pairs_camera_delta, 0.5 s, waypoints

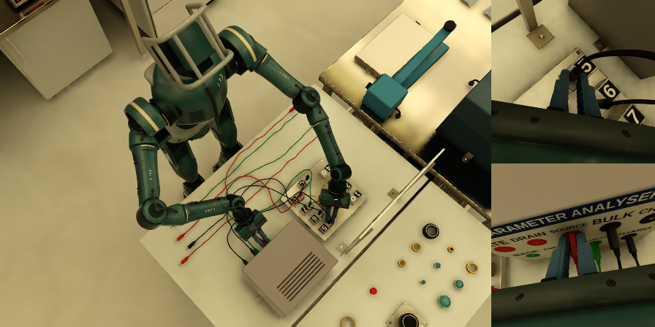R 68 294 1674, 52 74 43, -72 65 -24, 12. L 329 219 1757, -11 89 45, -99 -16 7, 12. Base. Camera 1783, -1 -37 -93

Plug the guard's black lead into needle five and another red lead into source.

R: position x=+0 y=-1 z=+1 rotation rx=-0.1 ry=+0.4 rz=+0.0 grip=+15 | L: position x=+1 y=-1 z=+0 rotation rx=+0.7 ry=+0.1 rz=-0.1 grip=+15 | base forward=+0 left=+0 turn_left=+0.0
